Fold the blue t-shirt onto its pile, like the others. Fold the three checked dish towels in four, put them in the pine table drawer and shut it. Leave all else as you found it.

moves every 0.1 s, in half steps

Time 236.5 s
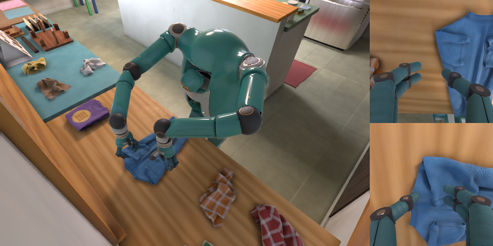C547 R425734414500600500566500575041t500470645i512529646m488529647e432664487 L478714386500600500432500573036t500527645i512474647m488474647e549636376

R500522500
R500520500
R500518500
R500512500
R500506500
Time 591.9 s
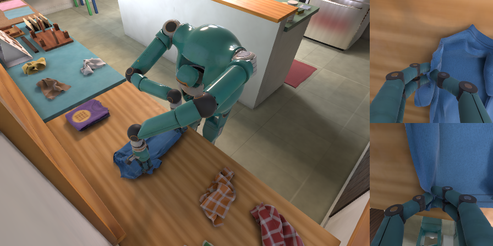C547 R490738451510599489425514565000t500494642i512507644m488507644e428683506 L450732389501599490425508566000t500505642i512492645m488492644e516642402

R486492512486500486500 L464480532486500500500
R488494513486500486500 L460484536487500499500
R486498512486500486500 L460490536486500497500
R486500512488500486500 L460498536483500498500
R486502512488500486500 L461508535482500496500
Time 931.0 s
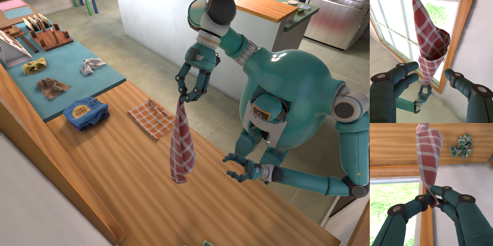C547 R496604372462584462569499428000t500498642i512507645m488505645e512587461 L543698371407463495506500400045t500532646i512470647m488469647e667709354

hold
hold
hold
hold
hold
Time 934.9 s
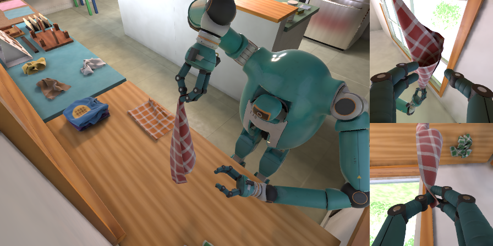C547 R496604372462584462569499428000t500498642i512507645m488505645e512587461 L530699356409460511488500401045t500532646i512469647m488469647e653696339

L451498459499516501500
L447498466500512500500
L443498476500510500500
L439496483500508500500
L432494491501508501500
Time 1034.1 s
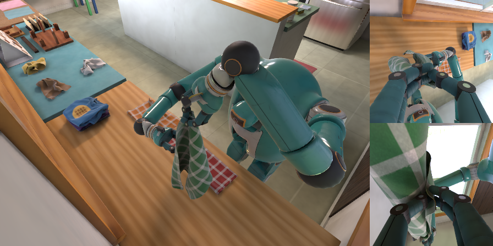C547 R498666372579482441560500580000t500495646i512503647m488506648e488684471 L500612358457588521453458578000t500503642i512495645m488494645e572610317

hold
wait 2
R494496506506504506500 L504502501503490499500
R489490512513506513500 L507502500506480499500
R486484517514508515500 L507502500507476497500
R487484515514508515500 L507504500506476494500
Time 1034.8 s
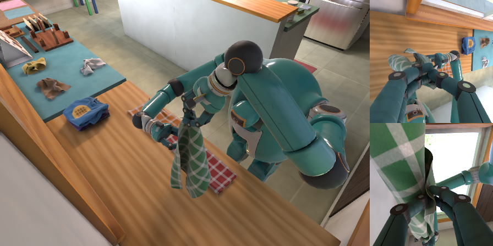C547 R496664374577492437563499577000t500495646i512503647m488506648e486680476 L501612358455588518444456570000t500503642i512495645m488494645e574609317

R487486515514508515500 L507506500506476494500
R487484515514506515500 L507506500506476494500
R489484517513506513500 L507506497507476497500
R490482515513508513500 L507506497507476497500
R490484515513508516500 L507508497506476494500
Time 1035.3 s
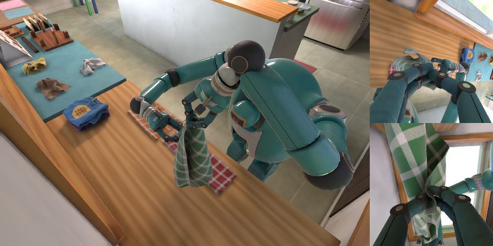C547 R493660378572511432569498573000t500495646i512503647m488506648e482670484 L502614357455588514428455552000t500503642i512495645m488494645e575609316

R490482515513508516500 L507508497506474494500
R490482515514508515500 L508508496505474496500
R488482514514508515500 L508508496507476497500
R490480515514506515500 L506506494508476496500
R490482515514508515500 L506508494506476494500
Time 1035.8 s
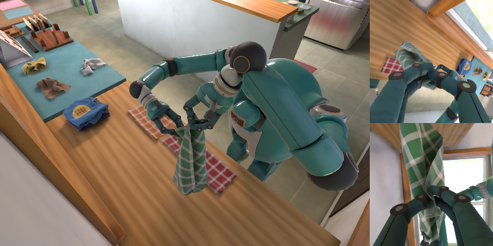C547 R490656382564530429574499567000t500495646i512503647m488506648e479658490 L504616356456589508416456531000t500503642i512495645m488494645e577608315

R491480513513510516500 L506510494505478496500
R491480513512510518500 L506510494504480498500
R493480514511510519500 L504510493504480498500
R493480514513512521500 L506510492504480498500
R493478514513512521500 L507512493504482498500
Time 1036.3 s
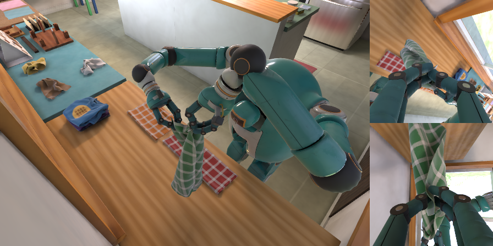C547 R487651386550548428580505559000t500496646i512503646m488506648e478646496 L506619354457590503410457512000t500503642i512495645m488494645e578608314

R494476515512512518500 L507512493504482498500
R495476514512512518500 L507514490504480498500
R494478513513512521500 L507514490504480498500m500519490
R494478513513512521500 L507514490504480498500i500519490
R494476515514512519500 L507514490504480498500
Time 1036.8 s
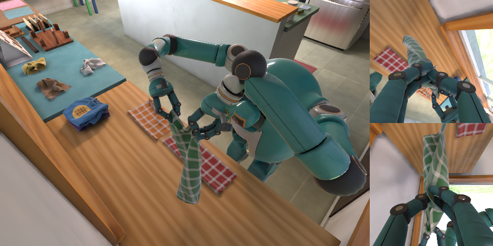C547 R485645390532563429585514551000t500496646i512503646m488506648e480633500 L508622352459591499409459494000t500503642i512495645m488494645e580609313

R496476517514512519500 L507516490504480498500t500480487
R495474514511512519500 L506516487504480498500
R495474514513512521500 L506518487505480496500
R495474514514512519500 L506518487505480496500
R498474513514512519500e513454499 L506518487504482498500
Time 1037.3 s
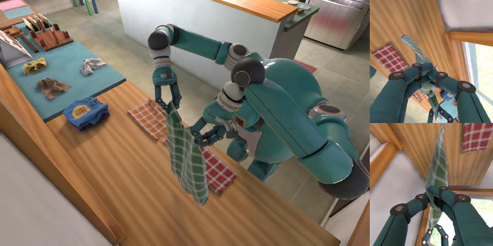C547 R483638394512575435587524543000t500496646i512502646m488506648e482622501 L510627349462592495411462475000t500503642i512495645m488495645e582610311

R498474513514512519500 L507518486504482498500
R497472515511512519500 L507518486504480498500
R497476512512510518500 L505520486504480498500
R497484508507506512500 L503512492
R501494503502502504500
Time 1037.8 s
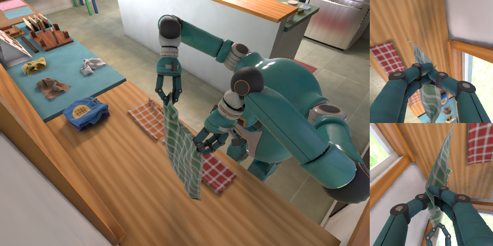C547 R482632398493582443586533538000t500495646i512502646m488506648e485613500 L511632345464593492416464460000t500503642i512495645m488495645e584611310

hold
L500498500
hold
hold
hold
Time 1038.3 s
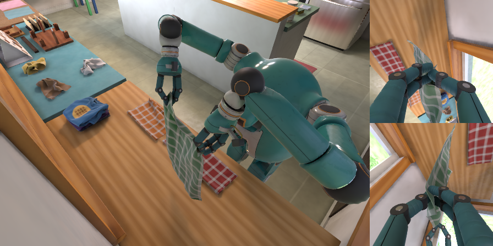C547 R482632398493582443586533538000t500495646i512502646m488506648e485613500 L511632345464593492416464460000t500503642i512495645m488495645e585612310

hold
hold
hold
hold
hold
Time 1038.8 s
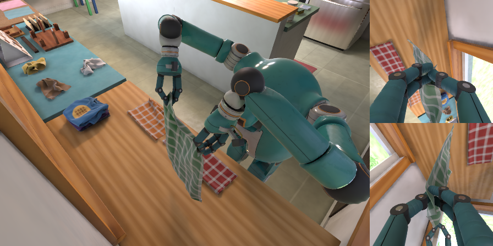C547 R482632398493582443586533538000t500495646i512502646m488506648e485613500 L511632345464593492416464460000t500503642i512495645m488495645e585611310

hold
hold
hold
hold
hold
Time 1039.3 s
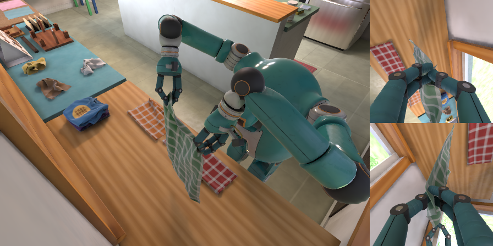C547 R482632398493582443586533538000t500495646i512502646m488506648e485613500 L511632345464593492416464460000t500503642i512495645m488495645e585611310

hold
hold
hold
hold
hold
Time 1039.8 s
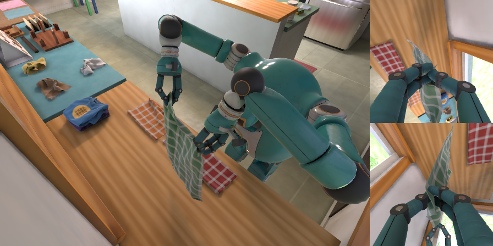C547 R482632398493582443586533538000t500495646i512502646m488506648e485613500 L511632345464593492416464460000t500503642i512495645m488495645e585611310

hold
hold
B494499507
B482497519
B469495533
B457493545
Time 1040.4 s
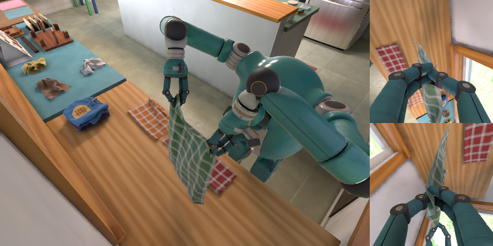C547 R491632396498582443583533544000t500495646i512502646m488506648e487613498 L524632345465593490418464454000t500503642i512495645m488495645e596612314

B448492554
B442490561
B439489564
B440489563
B444490560
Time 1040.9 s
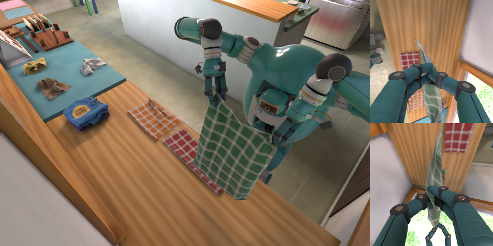C547 R527632396511582444571533562000t500496646i512502646m488506648e498613494 L571631355468593482431464437000t500502641i512495645m488495645e646612339

B451491553
R495502496 B460493543
B472495530
B485498516
hold
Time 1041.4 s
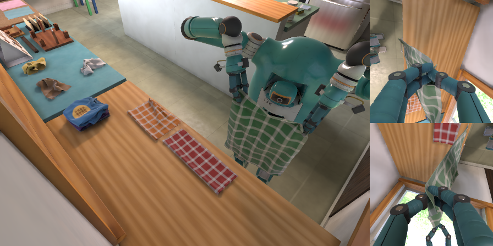C547 R545631400517582445563534570000t500496646i512502646m488506648e505613493 L593631364470593478439464429000t500502641i512495645m488495645e674612361

hold
hold
hold
hold
hold
